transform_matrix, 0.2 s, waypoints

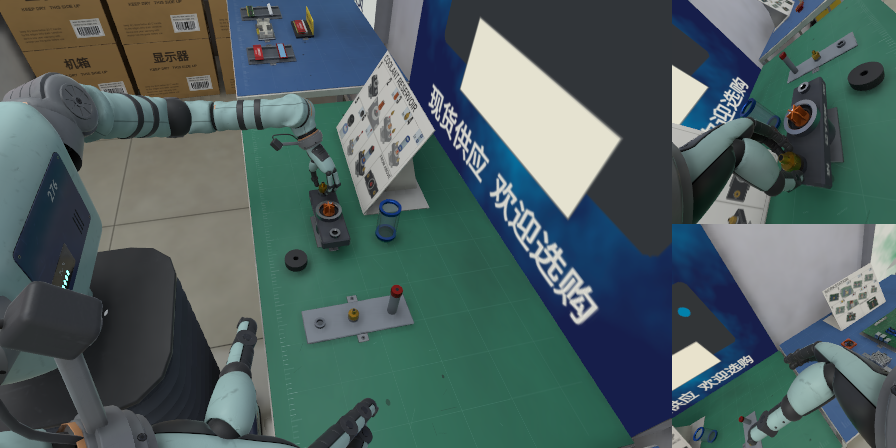R 362 -302 529, 44 75 -48, 71 -63 -33, 81, tips 13 -10 103, 18 89 104, 3 90 105. L 507 354 89, -2 1 -100, -64 76 2, 26, tips 14 -20 104, 20 -59 105, 6 -60 105. Base. Camera 352 -412 801, 17 65 -74, 98 -22 3
right matrix: 0.552 0.706 0.445 0.362 0.194 -0.627 0.755 -0.302 0.811 -0.330 -0.483 0.529; gripper: 0.081; thumb: 0.013 -0.010 0.103; index: 0.018 0.089 0.104; middle: 0.003 0.090 0.105
left matrix: -0.764 -0.645 -0.016 0.507 -0.645 0.764 0.010 0.354 0.006 0.018 -1.000 0.089; gripper: 0.026; thumb: 0.014 -0.020 0.104; index: 0.020 -0.059 0.105; middle: 0.006 -0.060 0.105
base: 0.000 0.000 0.000

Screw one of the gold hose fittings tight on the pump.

right matrix: 0.550 0.706 0.447 0.363 0.193 -0.628 0.754 -0.303 0.813 -0.328 -0.482 0.528
left matrix: 0.002 -1.000 -0.007 0.507 -1.000 -0.002 -0.002 0.352 0.002 0.007 -1.000 0.088; gripper: 0.029; thumb: 0.014 -0.019 0.104; index: 0.020 -0.060 0.105
base: 0.001 0.000 0.000
